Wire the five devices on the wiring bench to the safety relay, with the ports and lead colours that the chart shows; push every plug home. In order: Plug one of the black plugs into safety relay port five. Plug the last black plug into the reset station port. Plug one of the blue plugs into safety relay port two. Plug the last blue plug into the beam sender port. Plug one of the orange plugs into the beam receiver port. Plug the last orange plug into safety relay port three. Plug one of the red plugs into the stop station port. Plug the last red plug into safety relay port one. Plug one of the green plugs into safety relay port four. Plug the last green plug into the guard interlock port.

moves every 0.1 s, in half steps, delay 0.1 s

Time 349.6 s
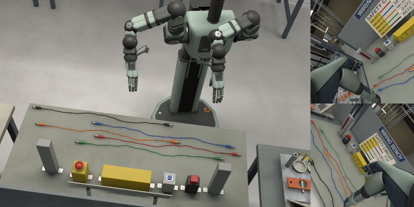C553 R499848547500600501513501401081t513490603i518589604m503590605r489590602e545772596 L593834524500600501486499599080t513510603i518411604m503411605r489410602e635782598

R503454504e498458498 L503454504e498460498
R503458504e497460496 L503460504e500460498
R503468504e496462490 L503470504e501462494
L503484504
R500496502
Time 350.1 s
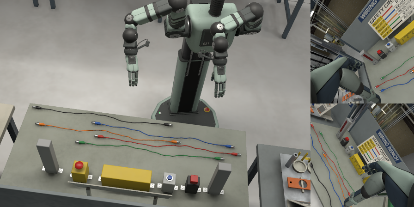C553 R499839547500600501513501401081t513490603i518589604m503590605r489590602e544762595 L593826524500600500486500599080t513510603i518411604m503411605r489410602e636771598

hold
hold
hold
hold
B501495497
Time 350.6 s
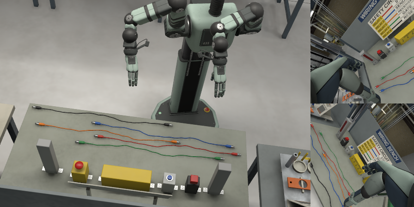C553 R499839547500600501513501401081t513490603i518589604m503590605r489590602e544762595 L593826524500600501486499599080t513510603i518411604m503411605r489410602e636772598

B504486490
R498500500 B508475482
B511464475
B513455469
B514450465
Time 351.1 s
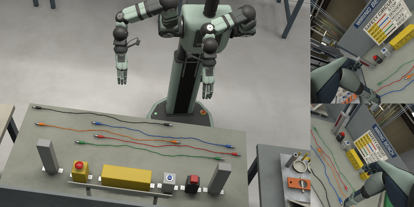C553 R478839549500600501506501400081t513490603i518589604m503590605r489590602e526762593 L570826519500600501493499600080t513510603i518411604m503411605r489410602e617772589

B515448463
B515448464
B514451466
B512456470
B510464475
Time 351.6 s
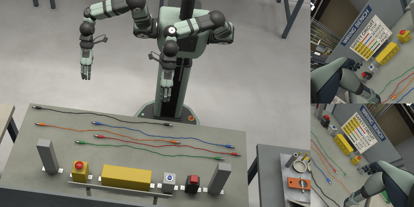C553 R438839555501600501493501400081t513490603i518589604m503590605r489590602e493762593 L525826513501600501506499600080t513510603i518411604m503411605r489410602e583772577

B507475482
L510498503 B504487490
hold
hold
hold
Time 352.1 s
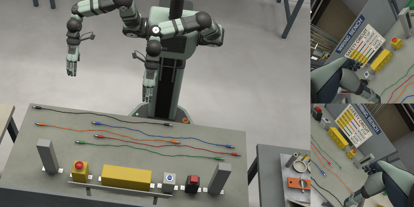C553 R430839558500600501489501401081t513490603i518589604m503590605r489590602e486762594 L515826513500600500510499600080t513510603i518411604m503411605r489410602e575771575

hold
hold
hold
hold
hold
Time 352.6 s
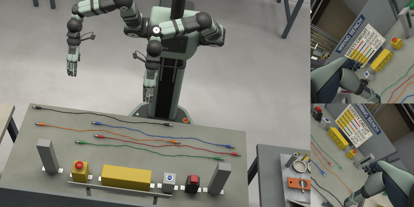C553 R428840558501600501489501401081t513490603i518589604m503590605r489590602e484762594 L514826513501600501510499600080t513510603i518411604m503411605r489410602e574772575

hold
R505498502 L506500504
Li501500500r500507501
L497500503m501500500r500532497
Li502500500r501553476
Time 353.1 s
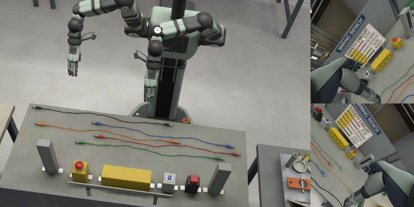C553 R429839558500600501489501401081t513490603i518589604m503590605r489590602e484762594 L515826513500600501510499600080t513510603i518411604m503411605r489415603e574772575

Lm502500500r502546460
Lr501523459
hold
Lr501499491
Lr500499497
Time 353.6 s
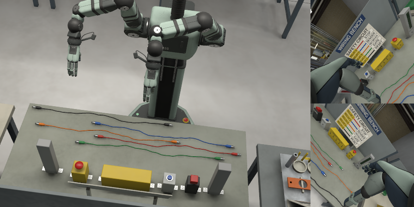C553 R429839558500600501489501401081t513490603i518589604m503590605r489590602e485762594 L515826513500600501510499600080t513511603i520411604m505411605r491467558e574772575

L501500502
Ri501500500r500493501 Lr500500499
Rm501500500r500468497
Ri502500500m502500500r501447475
Rr502455458
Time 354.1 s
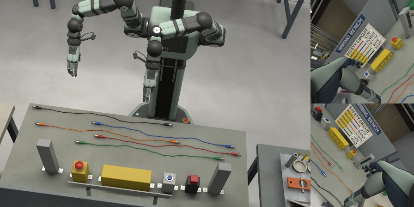C553 R429840558501600501489501401081t513490603i519589604m504590605r490556597e484762594 L514826513500600501510499600080t513511603i520411604m506411605r492466556e574772575

Rr501478462
Rr501495479
hold
Rr500500495
R497504503t500503501i500494501m500497500 L507506506t500497501i500506501m500503500
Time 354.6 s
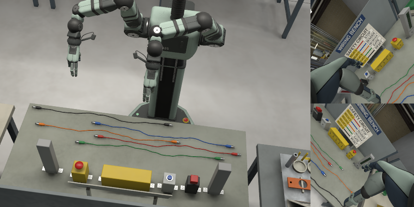C553 R429839558501600501489501401081t513489603i520589604m505590605r492533559e484762594 L514826513500600501510499600080t513511603i520411604m506411605r492466556e574772575

R488516503t500507501i500490501m500493500 L512522508t500493501i500510501m500507500
R473534503501500502500t500510501i500489501m500490500 L519542514499500498500t500490501i500511501m500510500
R458552503t500511500i500490500m500489500 L527564521t500489500i500510500m500511500
R445566504500500504500t500510500i500490500m500489500 L533580525500500496500t500490500i500510500m500511500
R441574504t500510500i500489500m500489500 L533588527t500490500i500511500m500511500
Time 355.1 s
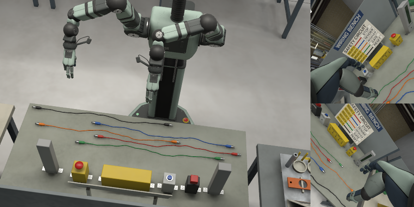C553 R421849558500600501489501401062t513501604i520575606m505578605r491533556e477765592 L519837516502600500510500600062t513499604i520425606m505422605r492466556e578772572

R442576503500500504500t500511500i500489500m500489500 L533590525499500498500t500489500i500511500m500511500
R445576504500500504500t500512500i500493500m500489500 L534592524499500498500t500488500i500507500m500511500
R450576504500500504500t500510500i500496500m500495500 L534592524500500496500t500490500i500504500m500505500
R452576505500500504500t500503500i500497500m500495500 L532594523t500497500i500503500m500505500
R451576503t500503500m500497500 L532594523499500498500t500497500e488540468
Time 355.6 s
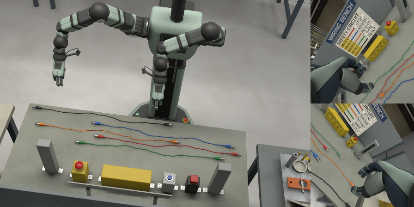C553 R404872559496600502490501401033t513517605i520562606m505563605r491533556e454780588 L528865523505600500510499599033t513483605i520438606m505437605r492466556e581778563

R450576504500502504500t500505499i500495499m500496499r500500499 L532594523499500498500t500495499i500505499m500504499r500500499e486544467
R450578504498502505500t500501500i500499500m500499500r501500500 L532594523498500496500t500499500i500501500m500501500r501500500e478546470
R449576502498500505500 L532592523r500500501
R445574504500500504500t500499500 L533592525501500497500t500501500r500500501
R441574506500500504500 L535590526500500496500
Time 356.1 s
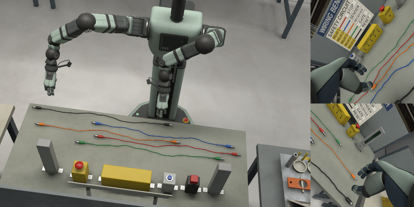C553 R389893559493600501489501401029t513518604i520560606m505561605r492533555e438799591 L536890529508600500510500599029t513482604i520440606m505440605r492466556e577790555

R436570503500500504500 L539586529e475560478
R430564504500500504500 L542578532498500496500e489570470
R432552503500500504500 L542564532500500496500e495566474
R441542504500500504500 L538550527
R451534503500500504500 L533540525498500496500
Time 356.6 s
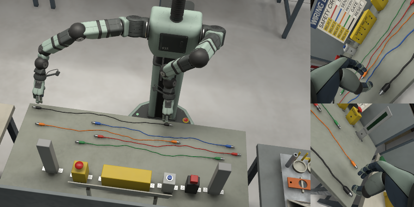C553 R371910559490600502489501401029t513519604i520560606m505561605r492533555e427823600 L546910537511599499511499599029t513481604i520440606m505440605r492466556e573806549

R466530506500500504500 L523538518
R483530505 L513538510
R496522502 L506526504
L503510501
hold
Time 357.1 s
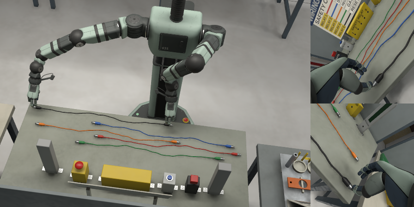C553 R365917560489599502489501401029t513519604i520560606m505561605r492533555e426837606 L549917539512599499511500599029t513481604i520440606m505440605r492466556e570812549

hold
hold
R505496502
hold
L503498503
hold
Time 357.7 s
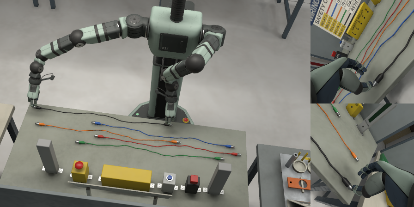C553 R365917560488599502489500401029t513519604i520560606m505561605r492533555e426837606 L549917539512599499511500599029t513481604i520440606m505440605r492466556e570812549

hold
R510510502499500503500i500498500m500499500 L497514503i500502500m500501500e502524495
R512526503i500499500 L492528506i500501500e502544490
R514536503t500507499i500496499m500496499r499500499 L492538506t500493499i500504499m500503499r500500499e499550492
R512536502t500501500i500498500m500499500r499500500 L493538505t500499500i500502500m500501500
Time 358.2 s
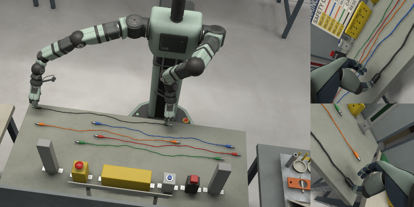C553 R366922560487599501489500401026t513520604i520558605m505559605r492533555e426840606 L547922540512599499511500599026t513480604i520442605m505441605r492466556e570819548

R510534502t500501500i500498500m500499500 L496536506500502500500t500499500i500502500m500501500
R506528504t501509498i500495499m500495499r500501499 L499530503t501492498i500505499m500505499r500500499e502534495
R505518502t500499500i500501500m500499500r500501500 L501522502t500501500i500499500m500501500r500500501e511532491
R505510502t500501500i500499500m500499500 L503514501t500499500i500501500m500501500r500500501e512524493
Rt499496502i500503501m500502501r500500501 L503506501t499504502i500497501m500498501e507514495
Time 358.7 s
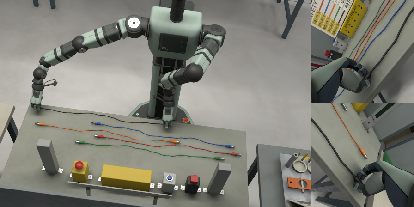C553 R367930560488599501489500401019t513524603i520555605m505556605r491534555e428848608 L546929541512599499511500599019t513476603i520445605m505444605r492466555e571827547

Rt500498501 Lt500502501
hold
R505500502i500502500 L501500502i500499500
hold
Ri500503500
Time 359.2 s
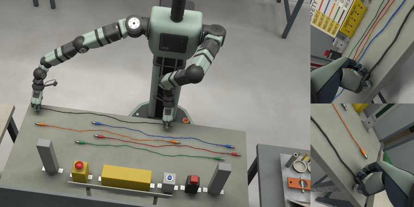C553 R367930560487599501489500401022t513522605i520556605m505557605r491534556e428850608 L546930541512599499512500599023t513478605i520443605m505443605r492466556e571828547

Rt500502500i501500500m500498500 Lt500498500i500502500m500502500
R505498502t500505500i500497501m500495500 Lt500495500i500505500m500505500
Rm500495500 Lm500505500
Rt500505500i500495500m500494500 Lt500495500i500506500m500506500
Rt500505500i500493500m500494500 Lt500496500i500506500m500506500
Rt499500500i500493500m500499500 Lt499500500i500506500m500503500
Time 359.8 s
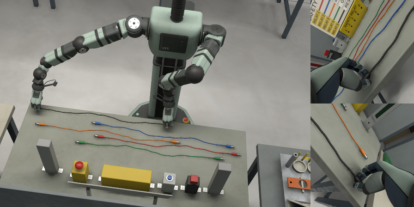C553 R367930560487599501489500401014t513526605i520553606m505552606r491534556e428850608 L546930540512599499511500599013t513474605i520448606m505448606r492466556e571828547

R506500504500500500500t500502499i500498499m500498499 Lt500495499i500502499m500502499r500500499
Rt500508498i499497498m500496498r500500499 Lt501489497i499504498m500504498r500500498
Rt501514495i499495497m500493497r500500497 Lt502483494i499505497m499506496r500500497
Rt502517495i499493498m500492497 Li499506498
Ri499493498 Lt501484495i499508498m499508497r500500498
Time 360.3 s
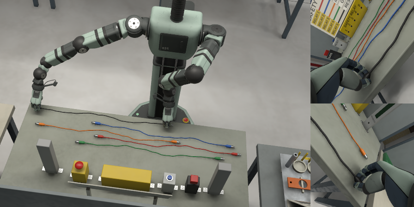C553 R367930560487599501489499401011t513527604i520551605m506551606r491534553e428850609 L546930541512599499511500599010t513472604i520449605m505449605r492466553e571828547

Rt502515495r500500498 Lt501485495r500500498
Rm499492496r500500498 Li498509497r500500498
R505498502r500500498
R507494501 L501496502r500500498
R507480501r500501498 L503480501
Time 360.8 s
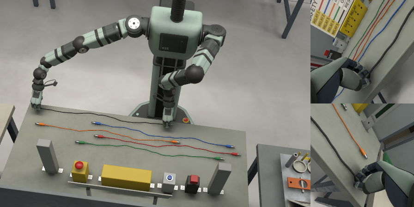C553 R367930560488599501489500401010t513528605i520551605m505550605r491534551e428850608 L546930541512599499511500599010t513473604i520450606m505450606r492466551e571828547

R507462501 L503462501
R511448500500498500500 L504452500500502500500i499508497m500507497r500499498
R517440499500496500500r500501498e491424480 L504446500500504500500
R519438498500494500500e497426484 L502444499500506500500
R533438490500488500500e501426478 L501440493500512500500
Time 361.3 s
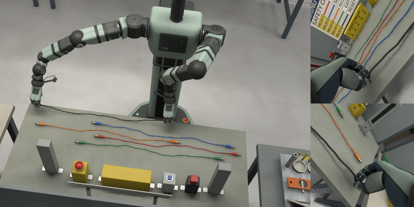C553 R368919559488599501491499400010t513528605i520551605m505550605r491536548e426836605 L547919540512599499514500599010t513473604i520450606m505450606r492465548e573820546

R555434481500478500500 L501436487498522501500r500499499
R573444473501470502500 L500448480500530500500
R582468469501466502500 L501474476500534500500
R585490466500464500500 L500492474500536500500
R585498464500462500500 L500498474500538500500
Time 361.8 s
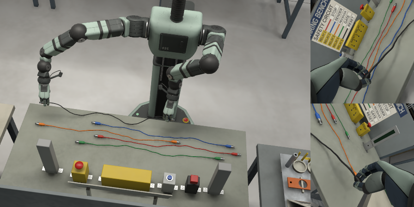C553 R387907551487599497519499402010t514528605i520551606m505550605r491536547e431816593 L546907534512599495540500592010t513473604i520450606m505450606r492464547e589807544

R585500466500464500500 L498498475498538501500
R586498467500464500500 L498498475498538501500e572508491
R585496465500464500500 L500498474500538500500
R587498465500462500500 L502498473500536500500
R585498465500462500500 L502498473498536501500
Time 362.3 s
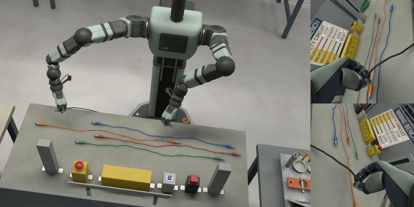C553 R410907541488599493551500414010t514528605i520551606m505550605r491536547e439812582 L545908526510599491568500573010t513473604i520450606m505450606r492464547e607808542

R583498466500464500500 L500498474498538501500
R585498466500464500500 L499498477498538501500
R585498466500464500500 L500496474498538501500
R585498464500464500500 L502496473498538501500
R585498464500464500500t500515495m500493498 L502498473498538501500
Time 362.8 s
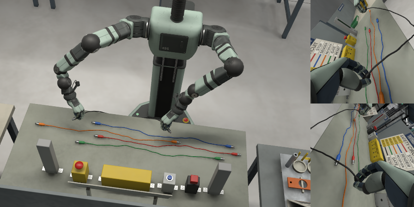C553 R432908531491599489577500436010t514528605i520551606m505550605r491536547e449811571 L545907519506599488589501545010t513473604i520450606m505450606r492464547e615808543

R585496466500464500500 L500498474500536500500
R583496466500464500500 L500498474499536498500
R583498466500464500500 L500498476498536501500
R583500464500464500500 L500500476498536501500
R585500466500464500500 L502500475500536500500e489518494
